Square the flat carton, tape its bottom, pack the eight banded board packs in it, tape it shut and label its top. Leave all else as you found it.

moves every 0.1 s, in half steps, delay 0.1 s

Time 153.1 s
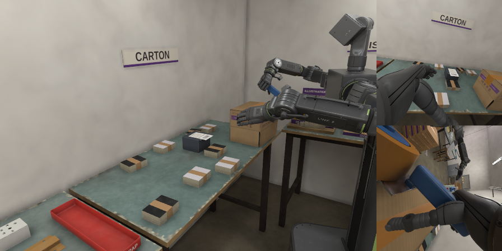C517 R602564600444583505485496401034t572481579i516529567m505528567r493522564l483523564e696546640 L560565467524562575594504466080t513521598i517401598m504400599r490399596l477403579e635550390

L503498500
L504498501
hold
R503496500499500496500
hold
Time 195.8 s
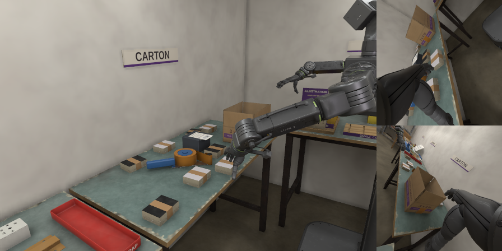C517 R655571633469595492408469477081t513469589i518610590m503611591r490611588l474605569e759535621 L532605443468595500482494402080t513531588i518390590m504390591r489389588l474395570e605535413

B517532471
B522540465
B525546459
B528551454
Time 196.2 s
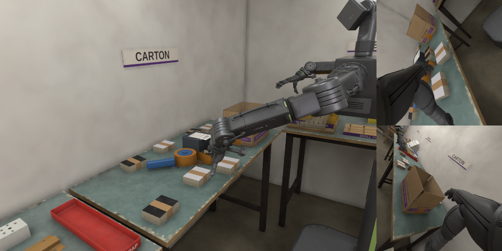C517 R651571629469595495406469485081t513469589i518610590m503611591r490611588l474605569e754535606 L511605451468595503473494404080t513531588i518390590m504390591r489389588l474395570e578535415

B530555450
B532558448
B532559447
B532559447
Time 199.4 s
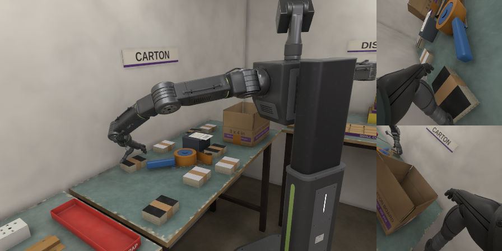C517 R632571617470595509409469526081t513469589i518610590m503611591r490611588l474605569e718535555 L428622512475595518435497424080t513531588i518390590m504390591r489389588l474395570e478540460

hold
L499516496500502500500t500495505i500506505m500505505r500506505l502504505
L494530492t500490509i500512509m500511509r500512509l502508509
L494530492t500489509i500513509m500512509r500512509l502509509
L497518494500502500500i500513508m500513508r500513508l501510509
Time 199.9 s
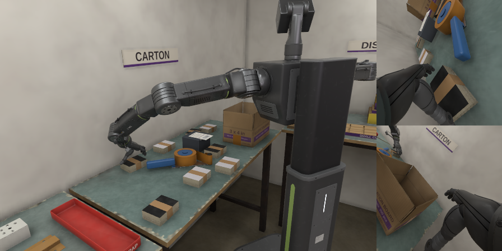C517 R632571617470595509409469526081t513469589i518610590m503611591r490611588l474605569e718535555 L427625511475595518435497424080t513525595i518398596m504396597r489397594l476400576e477542463

Lt500495503i500506504m500512507r500512506l501511508
Lt500499501i500498499m500512505r500512504l500510508
Lt500504498i500502501m500499499r500499500l500503502
Lt500496501i500506502m500498497r501498499
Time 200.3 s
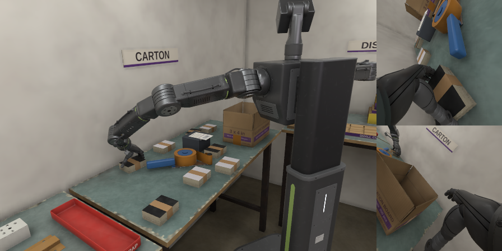C517 R632571617470595509409469526081t513469589i518610590m503611591r490611588l474605569e718535555 L427626511475595518434497425080t513522597i517402599m503408604r489408600l476412586e477543463

Lt500486505i500511504m500498498
Lt500483506i500515505m500508502r500502501l500501501
Lr500502501l500503502
Li500515505m500508503
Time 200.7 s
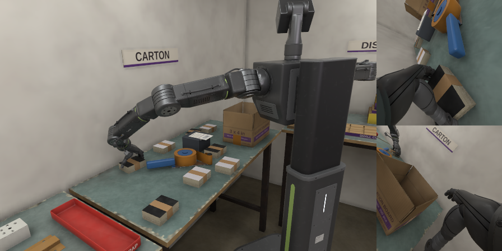C517 R632571617470595509409469526081t513469589i518610590m503611591r490611588l474605569e718535555 L427626511475595518434497425080t513517599i517406601m503407602r490406600l476411585e477543463

Lr500502501
Lr500502501
L501496499m500506501r500502501
L501490499
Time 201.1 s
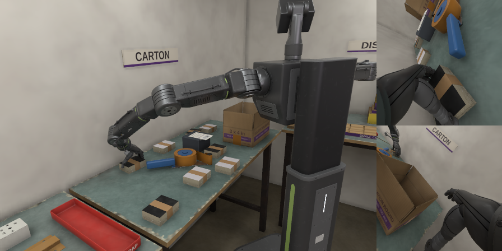C517 R632571617470595509409469526081t513469589i518610590m503611591r490611588l474605569e718535555 L427626511475595518434497425080t514517600i517406601m503407603r490407601l476414587e477543463

L500472500
L500450500t497490503r500503501
L501414499
L503380497
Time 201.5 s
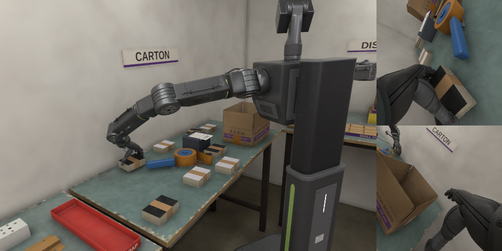C517 R632571617470595509409469526081t513469589i518610590m503611591r490611588l474605569e718535555 L427619511475595518434497425080t514517600i518407601m503407603r490407601l476414587e478539459

L503358497
L501350499
L501350499
L501350499
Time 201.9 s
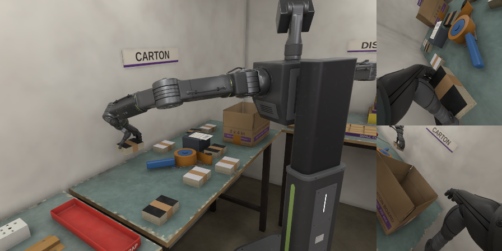C517 R632571617470595509409469526081t513469589i518610590m503611591r490611588l474605569e718535555 L427596511475595518434497425080t514517600i518407601m503407603r490407601l476414587e481534450

L506354500
L514364505
L543396522t497490502r501503501
L574434541
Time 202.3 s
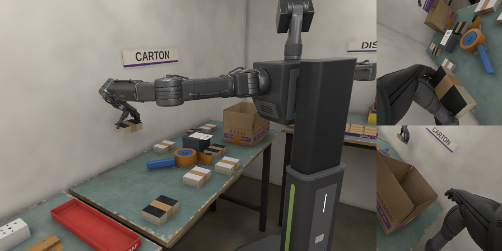C517 R632571617470595509409469526081t513469589i518610590m503611591r490611588l474605569e718535555 L429574512475595518434497425080t514517600i518407601m503407603r490407601l476414587e483531446

L602468559500498500500
L619488570
L627498575
L632500577
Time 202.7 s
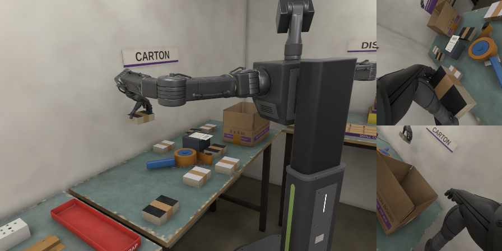C517 R632571617470595509409469526081t513469589i518610590m503611591r490611588l474605569e718535555 L446570523474595517435495424080t514517600i518407601m503407603r490407601l476414587e485530441

L633502575503498497500t496492502i499514504r500504501
L633502575
L632502577
L632502577501500499500
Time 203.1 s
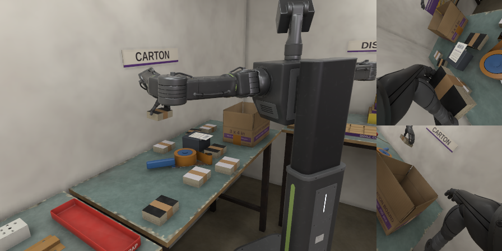C517 R632571617470595509409469526081t513469589i518610590m503611591r490611588l474605569e718535555 L467570536474595517436496423080t513517600i517407602m503407603r490408601l476414587e485529442

L632502577
L633502578501498499500
L632502577
L633502575
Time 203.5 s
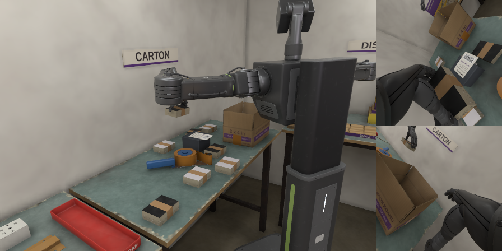C517 R632571617470595509409469526081t513469589i518610590m503611591r490611588l474605569e718535555 L488571549473595516437495423080t513517600i517407602m503407603r490408601l476414587e480531452

L630500575
L630500575t498492502m501506501e471522619
L630500575501498499500e480518633
L630500575
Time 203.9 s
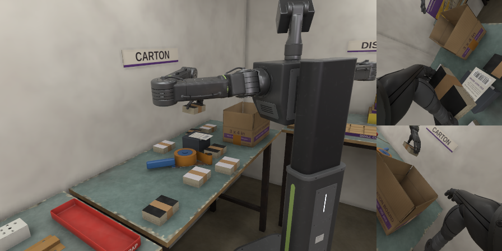C517 R632571617470595509409469526081t513469589i518610590m503611591r490611588l474605569e718535555 L509571562474595516437496422080t513517600i517407602m504408604r490408601l476414587e475535470

L630500575
L629500574501498499500
L629500574
L629500574
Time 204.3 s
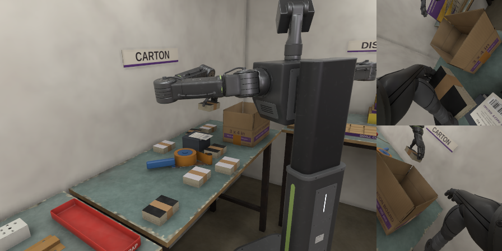C517 R632571617470595509409469526081t513469589i518610590m503611591r490611588l474605569e718535555 L530572575474595516438496421080t513517600i518407602m504408604r490408601l476414587e476538496

L629500574503498500500e557508655
L630500573e569486647
Re499494501 L629500574t499493502i499514504e577464636
L629500574501498499500e587456629
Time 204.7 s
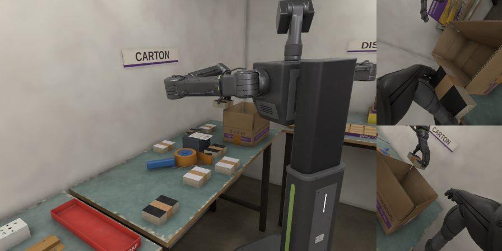C517 R632571617470595509409469526081t513469589i518610590m503611591r490611588l474605569e718534555 L551572588473595516439496421080t513518600i518407602m504408604r490408601l476414587e487537521

L627502573e596464617
L626502574e605458607
L622504573e609464594
L613512570500498500500
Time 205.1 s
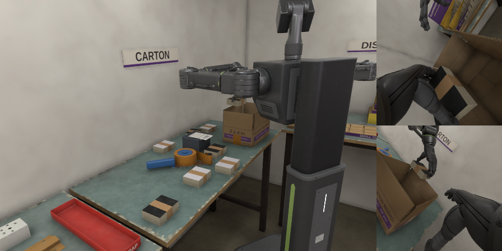C517 R632571617470595509409469526081t513469589i518610590m503611591r490611588l474605569e718535555 L572573601473595516440496420080t514518600i517408602m504408604r490408601l476414587e503530540

L586542558
L555578547
L525612535
L505630527
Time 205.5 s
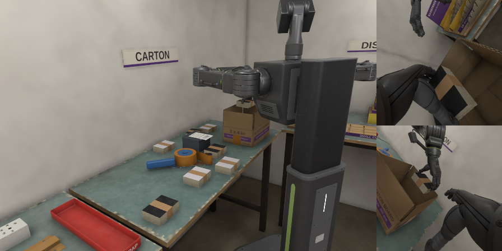C517 R633571617470595509409469526081t513469589i518610590m503611591r490611588l474605569e718535555 L584583610473595515441496420080t514518600i517408602m504408604r490408601l476414587e516535548

L495642520
L493646516
L495646509
L494638506
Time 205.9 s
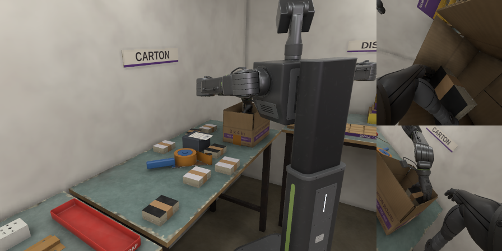C517 R632571617470595509409469526081t513469589i518610590m503611591r490611588l474605569e718535555 L584606614473595515441496420080t514518600i517408602m504408604r490408601l476414587e519549548

L494616500i500514504m500505501r500504502
L493588499
L494552497
Lt497492502r500506502
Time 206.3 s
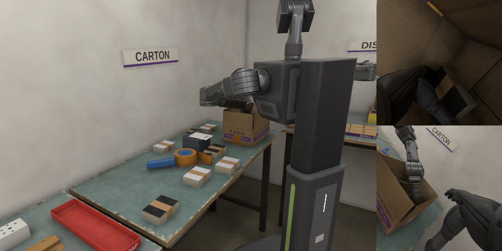C517 R632571617470595509409469526081t513469589i518610590m503611591r490611588l474605569e718535555 L584622614473595515440496420080t514518600i518408602m504408604r490409602l476414587e522559547

L497508497
L499502496
hold
hold
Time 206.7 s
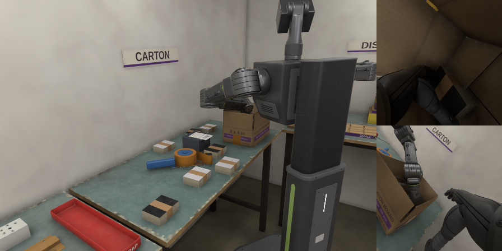C517 R632571617470595509409469526081t513469589i518610590m503611591r490611588l474605569e718535555 L584623614473595516441497420080t514518599i517408602m504409604r490409602l476414587e522559546

L500498497t501496501i500507502m500502500r500503501
L499492496t500501500i501500500m501500500r501500500
L497482494t500501499i500499499m500499499r500499499l500499499
L496466493t498501499i500499499m500498499r500498499l500498499
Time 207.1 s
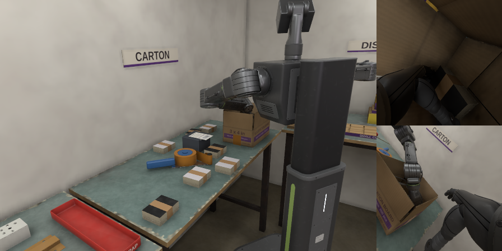C517 R632571617470595509409469526081t513469589i518610590m503611591r490611588l474605569e718535555 L584623614473595515441496420080t515520599i517407601m504408604r490409602l476414587e522559546

L494442489t499501499i500498499m500497499r500497498l500497498e480466503
L493416485t500503498i500497498m500497498r500496498l500497498e476452505
L494386483t499507495i500491494m500490493r500490493l500491494e470434505
L500362483t499511491i500485490m500487491r500483488l498485487e476422508
